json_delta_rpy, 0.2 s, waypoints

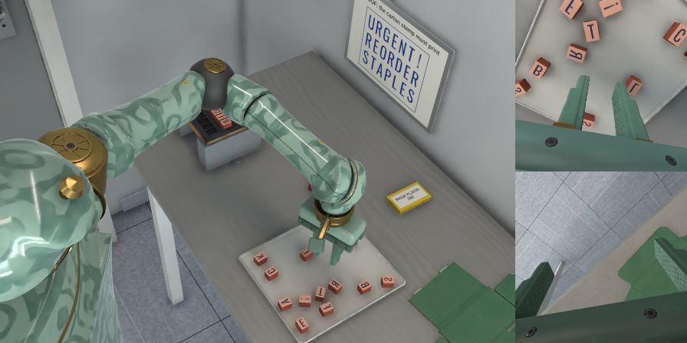R 468 -228 262, 0 0 -100, 0 100 0, 110. L 485 301 77, 0 -1 -100, -81 59 0, 27. Base. Camera 365 -373 1066, -1 66 -75, 100 2 0

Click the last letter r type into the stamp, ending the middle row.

{"right": {"position": {"x": -0.3, "y": 0.2, "z": 0.0}, "rotation": {"roll": 0.1, "pitch": 0.0, "yaw": 0.0}}, "left": {"position": {"x": 17.0, "y": -25.7, "z": -12.6}, "rotation": {"roll": 0.0, "pitch": -0.5, "yaw": -7.0}}, "base": {"forward": 0.0, "left": 0.1, "turn_left": 0.0}}
